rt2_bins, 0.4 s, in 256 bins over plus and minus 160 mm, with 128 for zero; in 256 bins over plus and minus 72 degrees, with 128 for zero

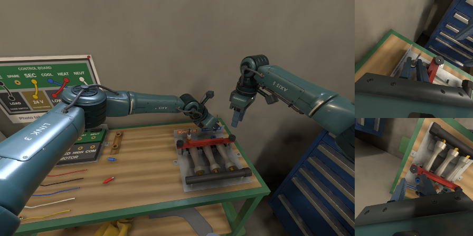R 606 -111 158, 1 0 -100, -87 50 -1, 40. L 647 -35 93, 47 -54 -70, -76 -65 0, 15. Base. Head 12 36. Camera 115 19 494, 79 18 -58, 22 -98 0

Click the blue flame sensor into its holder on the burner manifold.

0 128 128 128 128 128 128 161 128 127 121 128 129 128 255 128 128 128 128 128
